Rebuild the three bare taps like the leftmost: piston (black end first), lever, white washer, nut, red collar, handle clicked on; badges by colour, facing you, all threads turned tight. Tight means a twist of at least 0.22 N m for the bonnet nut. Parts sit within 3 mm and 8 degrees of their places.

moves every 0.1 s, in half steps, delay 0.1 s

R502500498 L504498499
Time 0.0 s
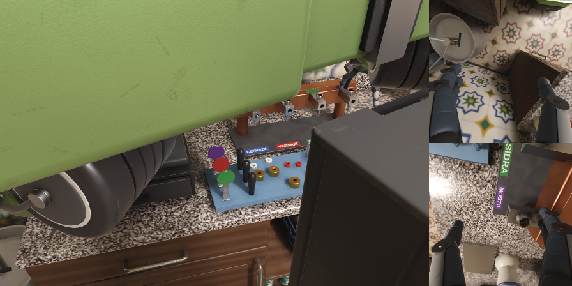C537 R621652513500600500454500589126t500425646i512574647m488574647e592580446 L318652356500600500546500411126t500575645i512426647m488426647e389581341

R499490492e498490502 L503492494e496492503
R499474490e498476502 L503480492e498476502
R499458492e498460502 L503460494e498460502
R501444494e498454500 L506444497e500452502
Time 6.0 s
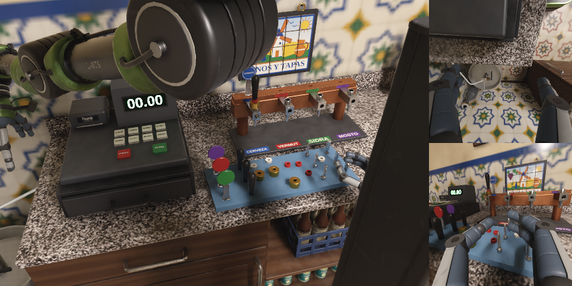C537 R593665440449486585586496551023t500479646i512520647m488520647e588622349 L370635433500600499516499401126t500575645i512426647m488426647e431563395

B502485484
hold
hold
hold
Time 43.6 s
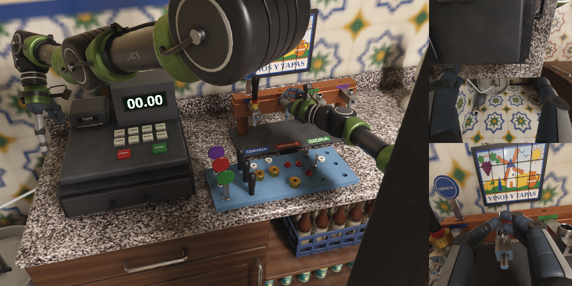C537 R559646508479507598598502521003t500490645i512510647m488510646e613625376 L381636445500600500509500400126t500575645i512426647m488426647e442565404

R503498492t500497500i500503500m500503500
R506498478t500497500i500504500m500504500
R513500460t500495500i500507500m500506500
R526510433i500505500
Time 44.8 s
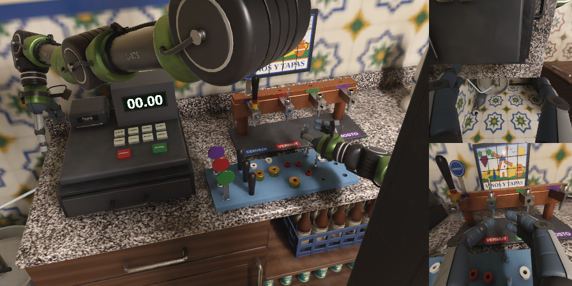C537 R574660473480507598598500520018t500482646i512517646m488517647e621622344 L381636445500600500509500400126t500575645i512426647m488426647e442565404

R528590412
R515588437501500502500
R504580457
R500554478
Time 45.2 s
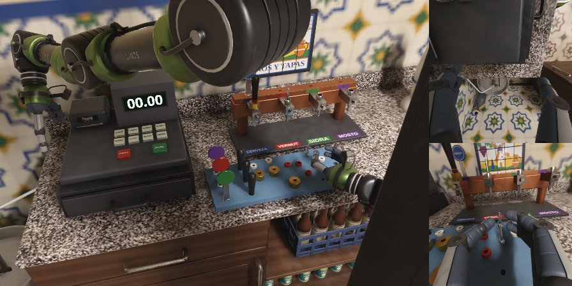C537 R579673459480507598598499520018t500482646i512517646m488517647e621620337 L381636445500600500509500400126t500575645i512426647m488426647e442565404

R500528489
R500510496
hold
hold
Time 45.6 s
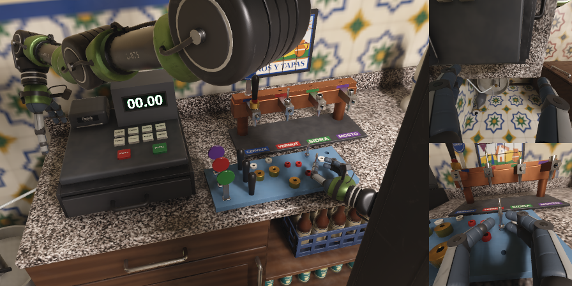C537 R579681455480507598598500520018t500482646i512517646m488517647e621621340 L381636445500600500509500400126t500575645i512426647m488426647e442565405

hold
R501500508
R500500520
R497500529
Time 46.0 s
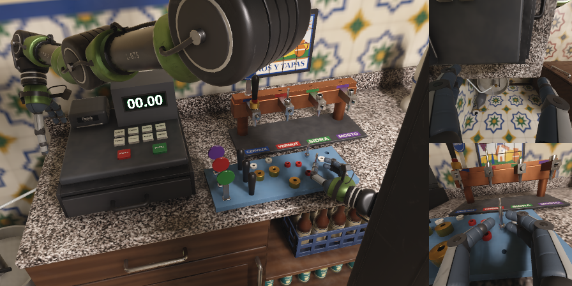C537 R578681455480507598598500520018t500482646i512517646m488517647e621621340 L381636445500600500509500400126t500575645i512426647m488426647e442565404

R494500533
R494498531
R496498526t500505500i500497500m500496500
R498498516i500496500m500495500
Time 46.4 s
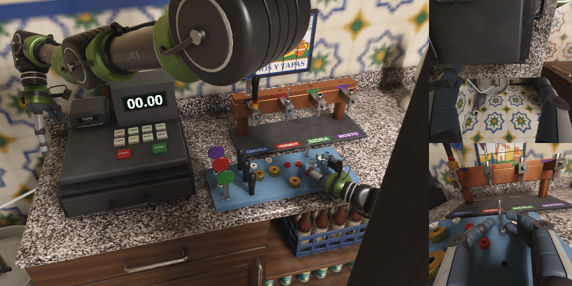C537 R577682460480507598598500520018t500482646i512517646m488517647e620622344 L381636445500600500509500400126t500575645i512426647m488426647e442565404

R499500509t500505500
R502500504t500506500i500496500m500495500
Rt500505500i500496500m500495500
Rt500506500i500496500m500495500
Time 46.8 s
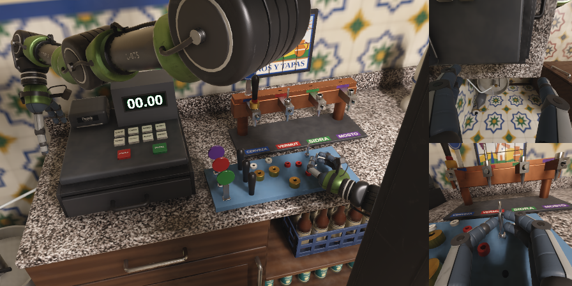C537 R577682462480507598598500520008t500488646i512513646m488512647e620623346 L381636445500600500509500400126t500575645i512426647m488426647e442565404

Rt500501500i500495500m500500499
Rt500503498i500499499m500498498
Rt500507496i500497498m500495497
Rt500508496i500497498m500494498
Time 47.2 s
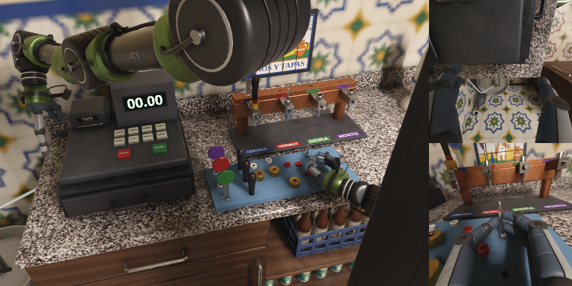C537 R577682463480507598598500520004t500489646i512511647m488511646e620623346 L381636445500600500509500400126t500575645i512426647m488426647e442565404

R501496497i500496498
R503492497i500495498
R504484498t500506498
R504472498
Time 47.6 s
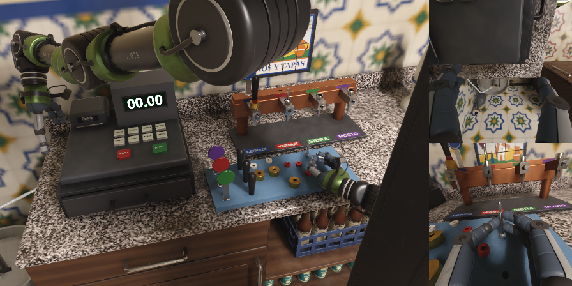C537 R577681463480507598598500520003t500491645i512511646m488510646e620623346 L381636445500600500509500400126t500575645i512426647m488426647e442565404

R502454499
R504436509
R509420531501498502500
R515408557
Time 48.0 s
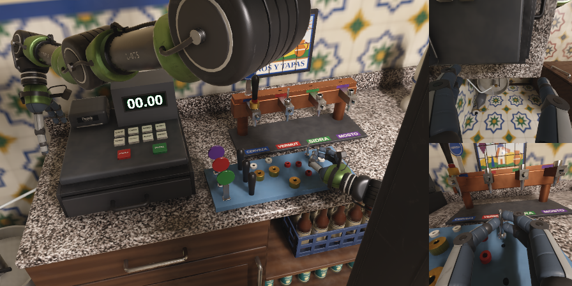C537 R577675463480507598598500521003t500491645i512511646m488510646e620622342 L381636445500600500509500400126t500575645i512426647m488426647e442565404

R521400580
R524396598503500501500
R527394610
R529398620
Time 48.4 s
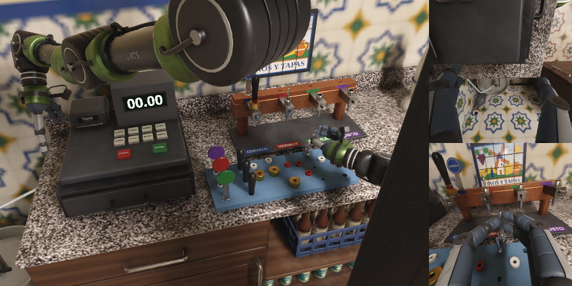C537 R579659474478507597598501522003t500491645i512511646m488510646e618622345 L381636445500600500509500400126t500575645i512426647m488426647e442565404

R531402624
R531414624
R531428619
R529448609497502499500
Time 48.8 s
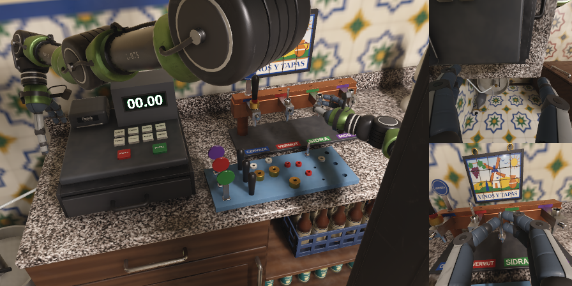C537 R583644495479506597598501521003t500491645i512511646m488510646e615625359 L381636445500600500509500400126t500575645i512426647m488426647e442565404

R526470598
R520486574
R512494543499500498500
hold
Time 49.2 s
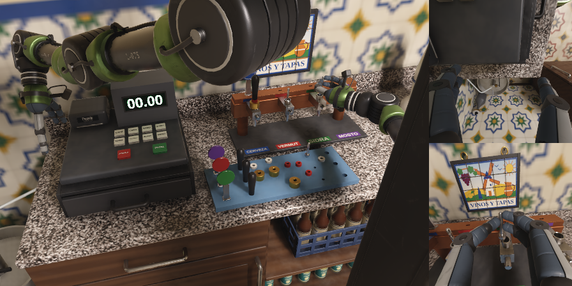C537 R587637512479507598598500521003t500491645i512511646m488510646e615625374 L381636445500600500509500400126t500575645i512426647m488426647e442565404

hold
hold
hold
R501502497499500498500
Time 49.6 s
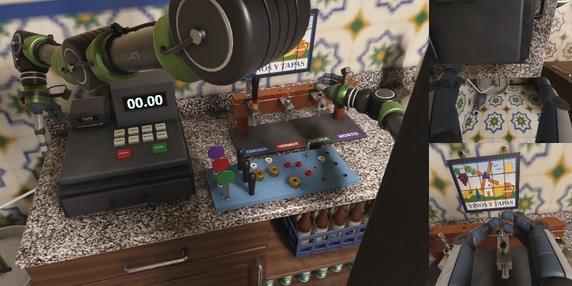C537 R588637514479507598598500521003t500491645i512511646m488510646e615625377 L381636445500600500509500400126t500575645i512426647m488426647e442565404

R501506497496500495500
R501514497
R503520497
R503528497499500498500
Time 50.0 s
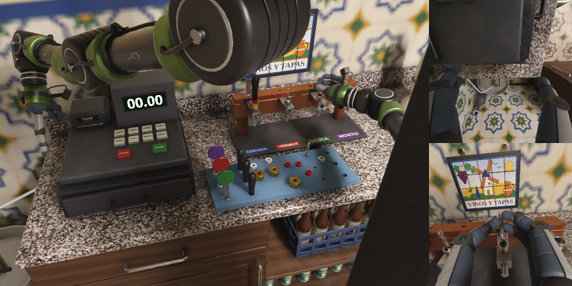C537 R588638514479509597598498521003t500491645i512511646m488510646e615625377 L381636445500600500509500400126t500575645i512426647m488426647e442565404

R503532497
R503532497
R502526499
R502520499
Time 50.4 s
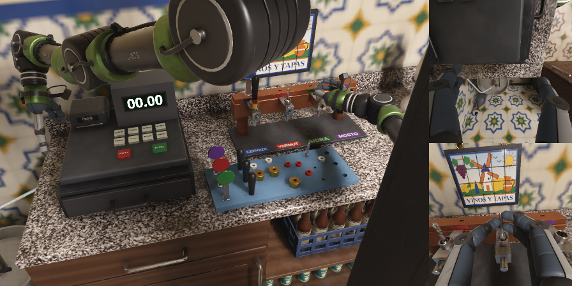C537 R588643514479510597598497521003t500491645i512511646m488510646e615625377 L381636445500600500509500400126t500575645i512426647m488426647e442565404

R502514499
hold
R503502497
hold
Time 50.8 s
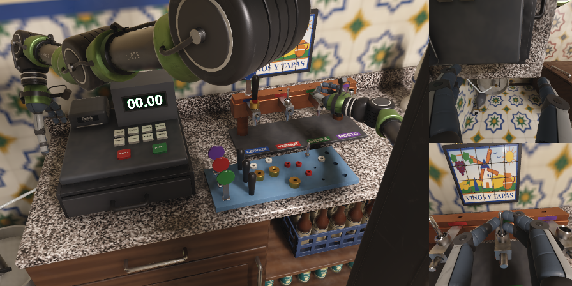C537 R588646514479510597598497521003t500491645i512511646m488510646e615625378 L381636445500600500509500400126t500575645i512426647m488426647e442565404

hold
hold
Rt500504499m500496499
R504498498t500501500i500499500m500499500
R503498497t500499500i500501500m500501500
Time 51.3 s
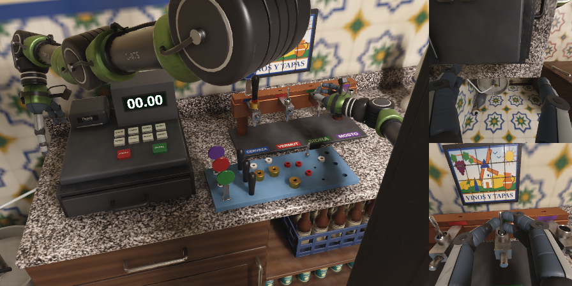C537 R588646514479510597598497521002t500491645i512511646m488510646e615625378 L381636445500600500509500400126t500575645i512426647m488426647e442565404

R503498492t500498500i500503500m500502500
R507498480t500497500i500504500m500504500
R509500459t500496500i500505500m500505500
R502514434501500502500t500493500m500505500
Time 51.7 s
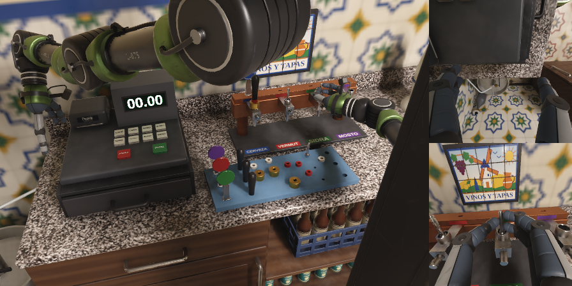C537 R588646513479510597598497521007t500489646i512513646m488512647e615625377 L381636445500600500509500400126t500575645i512426647m488426647e442565404

R491534408503498503500i500502500
R480556387
R471572375504498505500
R466586373
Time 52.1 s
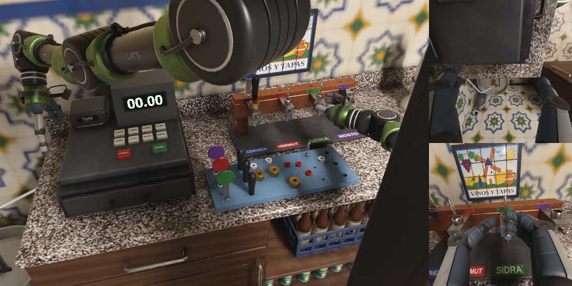C537 R587651500479509597598498522017t500483646i512517646m488516647e615625365 L381636445500600500509500400126t500575645i512426647m488426647e442565404

R462594375502498504500
R463600387
R465602402501500502500
R469598426501502502500
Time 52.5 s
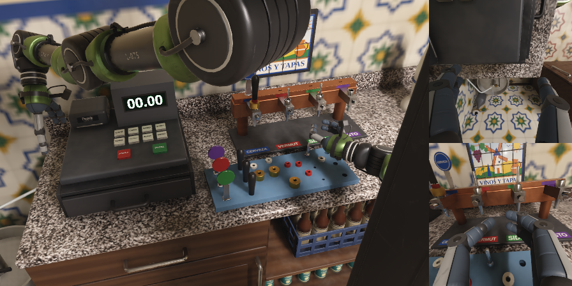C537 R580665480478507597597500522018t500482646i512517646m488517647e616624352 L381636445500600500509500400126t500575645i512426647m488426647e442565404

R476586449
R486560471500502500500
hold
hold
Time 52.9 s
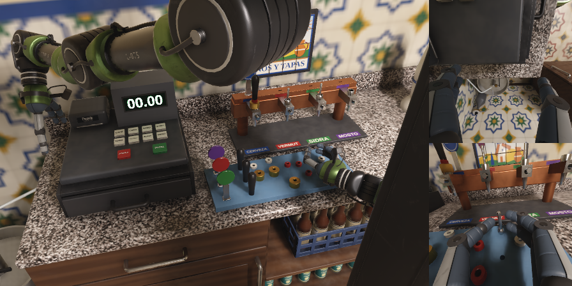C537 R576680470479507597598501521018t500482646i512517646m488517647e618624352 L381636445500600500509500400126t500575645i512426647m488426647e442565404

hold
hold
hold
R499498509
R497498519
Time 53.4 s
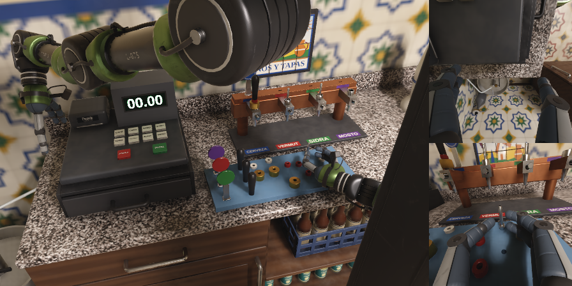C537 R575681469479507598598500521018t500482646i512517646m488517647e618624352 L381636445500600500509500400126t500575645i512426647m488426647e442565404

R495500530
R494500533
R495500530
R496498526t500505500i500496500m500496500
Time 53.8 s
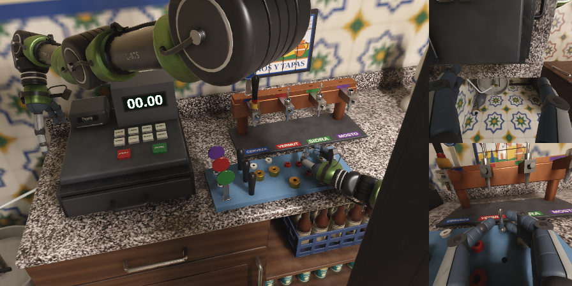C537 R574681473479507598598500521018t500482646i512517646m488517647e618625356 L381636445500600500509500400126t500575645i512426647m488426647e442565404

R499498518m500495500
R499500509t500506500i500495500m500495500
Rt500506500i500495500m500495500
Rt500506500i500495500m500495500
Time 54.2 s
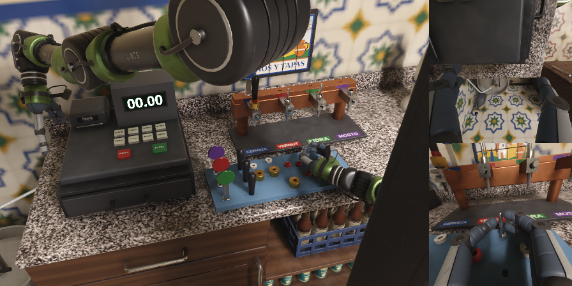C537 R573681477479507598598500521009t500487646i512513646m488513647e617625359 L381636445500600500509500400126t500575645i512426647m488426647e442565404

Rt500506500i500495500m500495500
Rt500502499i500499499m500498499
Rt500505497i500496498m500496498
Rt500507496i500495497m500495497
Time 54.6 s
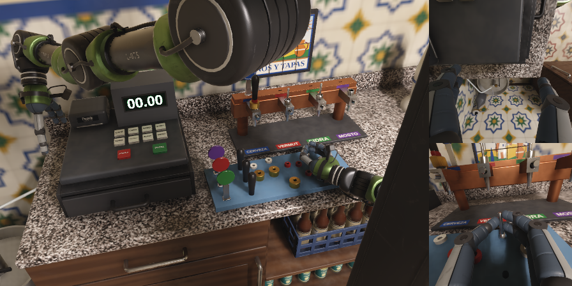C537 R573681477479507598598500521004t500490647i512511647m488510648e617625359 L381636445500600500509500400126t500575645i512426647m488426647e442565404

R502498499
R502496499t500507497i500494498m500494498
R504490498
R504484498
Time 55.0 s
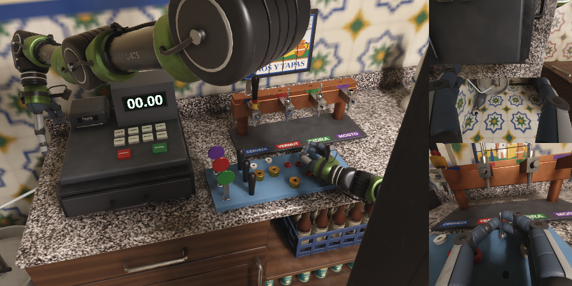C537 R573681477479507598598500521003t500491645i512510646m488510647e617625359 L381636445500600500509500400126t500575645i512426647m488426647e442565404

R504470498
R502456499
R514436507
R532420525
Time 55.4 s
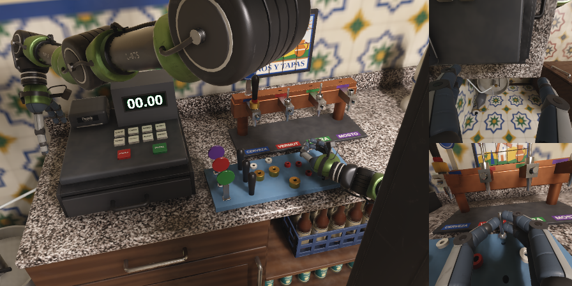C537 R573677477479507598598500521003t500491645i512510647m488510647e617625357 L381636445500600500509500400126t500575645i512426647m488426647e442565404

R557406547
R577400565501500502500
R592398578
R599402586
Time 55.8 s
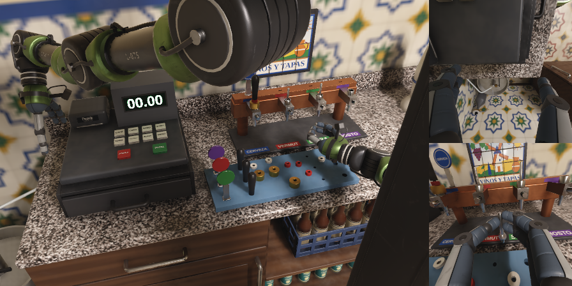C537 R580663484479507597598501521003t500491645i512510647m488510647e616624354 L381636445500600500509500400126t500575645i512426647m488426647e442565404

R603406593
R604412597
R606420601
R606428603
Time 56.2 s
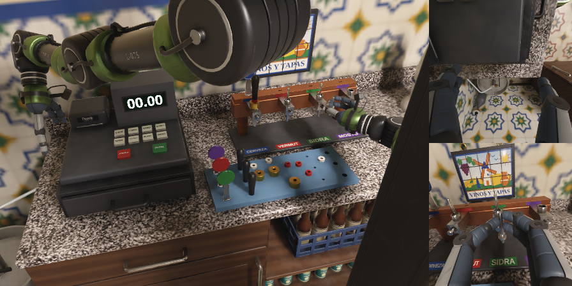C537 R596648499478507597598501522003t500491645i512510647m488510647e614625365 L381636445500600500509500400126t500575645i512426647m488426647e442565404

R600444599499502498500
R589462588
R567480565
R540490537
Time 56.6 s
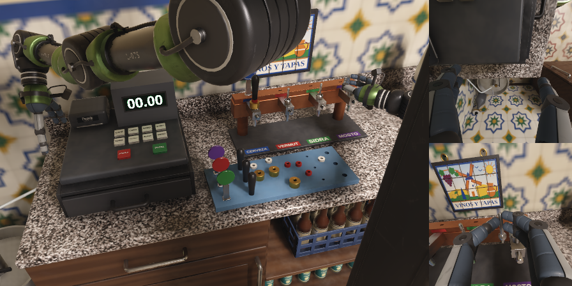C537 R612638515479507597598501521003t500491645i512510647m488510647e619624382 L381636445500600500509500400126t500575645i512426647m488426647e442565404

hold
hold
hold
hold
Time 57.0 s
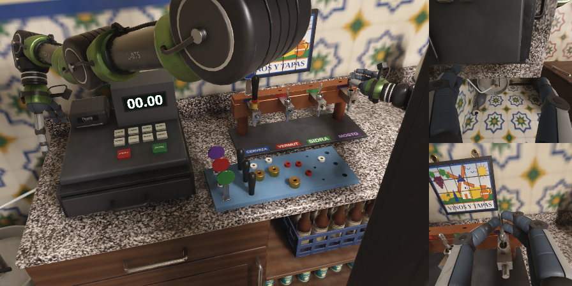C537 R617637520479507598598500521003t500491645i512510647m488510647e621623387 L381636445500600500509500400126t500575645i512426647m488426647e442565404

R502502499499500498500
R502506499
R501514497499500498500
R501522497
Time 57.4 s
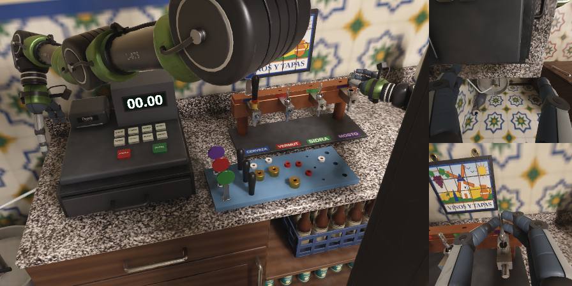C537 R617637520479508598598500521003t500491645i512510647m488510647e621623387 L381636445500600500509500400126t500575645i512426647m488426647e442565404

R501530497
R501532497
R503532497
R503526497
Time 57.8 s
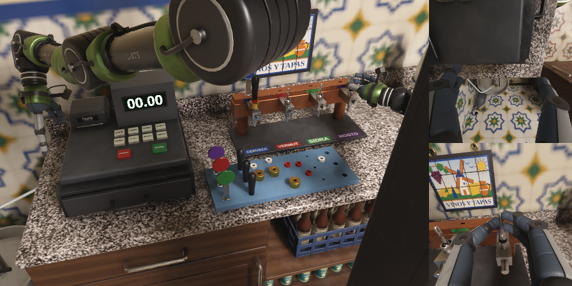C537 R617642520479508598598499521003t500491645i512510647m488510647e621623388 L381636445500600500509500400126t500575645i512426647m488426647e442565404

R504520498
R502514499
hold
hold
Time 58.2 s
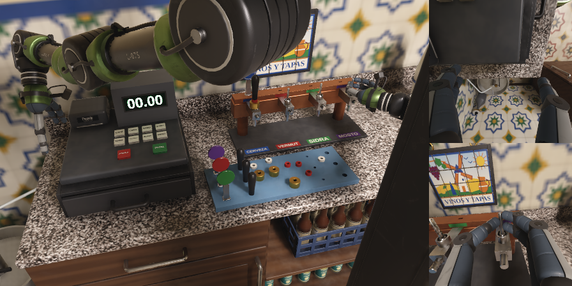C537 R617646520479508598598499521003t500491645i512510647m488510647e621623388 L381636445500600500509500400126t500575645i512426647m488426647e442565404

hold
Rt500505498i500496498m500495498
R501500497t500502499i500499499m500498499
R502500495t500499500i500501500m500501500
R502500490t500498500i500502500m500502500
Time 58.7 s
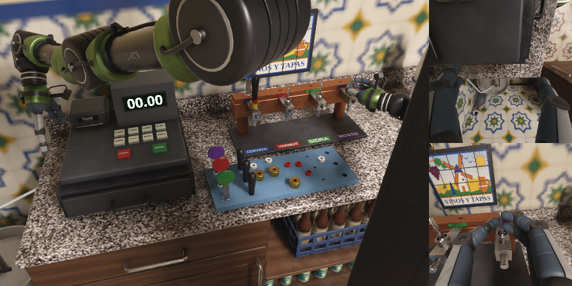C537 R617646520479508598598499521004t500490645i512511646m488511647e621623389 L381636445500600500509500400126t500575645i512426647m488426647e442565404

R508500477t500497500i500503500m500503500
R510498463t500496500i500505500m500504500
R512496456t500493500m500505500
R512498456
